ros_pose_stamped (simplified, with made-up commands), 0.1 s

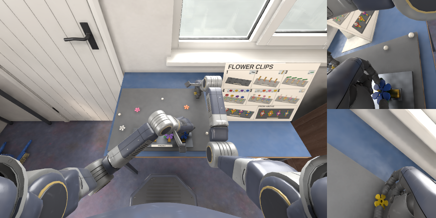R 635 -206 5, 0 0 -100, 100 -3 0, 12, tips 17 27 106, 18 65 107, 6 44 69, -10 40 61, -21 40 55. L 351 -97 29, -1 0 -100, -49 87 0, 18, tips 16 -24 106, 17 -70 108, 7 -44 66, -10 -42 59, -21 -41 53. Base. Head 0 56. Camera 104 0 628, 56 0 -83, 0 -100 0
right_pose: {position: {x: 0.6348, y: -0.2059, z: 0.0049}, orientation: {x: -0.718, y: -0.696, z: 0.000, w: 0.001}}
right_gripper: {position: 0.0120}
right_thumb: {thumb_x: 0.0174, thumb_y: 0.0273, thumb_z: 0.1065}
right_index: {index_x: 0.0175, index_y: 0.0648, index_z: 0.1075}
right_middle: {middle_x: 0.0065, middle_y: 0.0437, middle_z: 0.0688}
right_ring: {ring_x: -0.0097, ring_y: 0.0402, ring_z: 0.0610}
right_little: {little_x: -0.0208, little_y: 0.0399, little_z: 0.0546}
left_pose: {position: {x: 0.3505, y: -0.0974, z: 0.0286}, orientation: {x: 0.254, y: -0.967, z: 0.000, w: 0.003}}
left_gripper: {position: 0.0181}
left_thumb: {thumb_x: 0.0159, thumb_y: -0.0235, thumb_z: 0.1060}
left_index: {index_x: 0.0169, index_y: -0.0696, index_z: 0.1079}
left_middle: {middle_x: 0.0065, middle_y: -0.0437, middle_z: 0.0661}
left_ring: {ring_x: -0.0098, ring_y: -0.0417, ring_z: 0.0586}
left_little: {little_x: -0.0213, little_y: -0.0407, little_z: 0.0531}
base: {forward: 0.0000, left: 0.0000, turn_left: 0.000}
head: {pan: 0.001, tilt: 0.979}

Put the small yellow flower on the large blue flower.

right_pose: {position: {x: 0.6354, y: -0.2056, z: 0.0149}, orientation: {x: -0.718, y: -0.696, z: 0.000, w: 0.001}}
right_gripper: {position: 0.0000}
right_thumb: {thumb_x: 0.0171, thumb_y: 0.0296, thumb_z: 0.1051}
right_index: {index_x: 0.0179, index_y: 0.0602, index_z: 0.1060}
right_middle: {middle_x: 0.0065, middle_y: 0.0437, middle_z: 0.0667}
right_ring: {ring_x: -0.0097, ring_y: 0.0412, ring_z: 0.0592}
right_little: {little_x: -0.0208, little_y: 0.0408, little_z: 0.0529}
left_pose: {position: {x: 0.3508, y: -0.0975, z: 0.0286}, orientation: {x: 0.254, y: -0.967, z: 0.000, w: 0.003}}
left_gripper: {position: 0.0169}
left_middle: {middle_x: 0.0065, middle_y: -0.0437, middle_z: 0.0660}
left_ring: {ring_x: -0.0100, ring_y: -0.0412, ring_z: 0.0581}
left_little: {little_x: -0.0209, little_y: -0.0407, little_z: 0.0531}
head: {pan: 0.002, tilt: 0.978}
